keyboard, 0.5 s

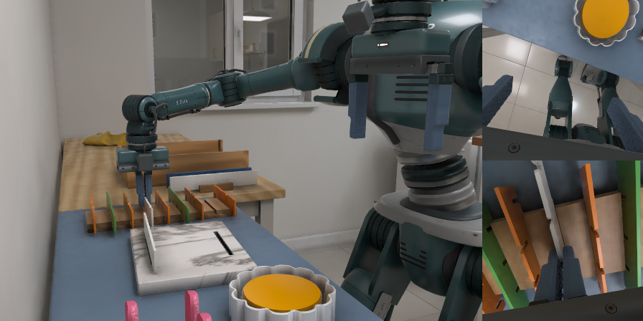R -221 278 983, 0 100 0, 94 0 35, 4. L 186 71 546, 0 100 0, -47 0 88, 110. Base. Camera 324, 0 19 98, 100 0 0

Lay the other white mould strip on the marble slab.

R> r40 x3
